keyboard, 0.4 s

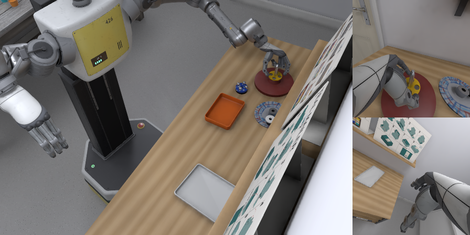R -379 691 512, 0 100 0, 73 0 -68, 104, tips 9 -10 133, 25 112 135, 7 113 135, -11 113 131. L 372 1122 1110, 1 78 -63, -100 -3 -5, 39, tips 13 -12 130, 16 -89 131, 7 -47 80, -11 -44 70. Base. Camera 1187, -6 78 62, 100 7 0

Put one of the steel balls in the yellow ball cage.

L> d1 r45 ring 0 0 1
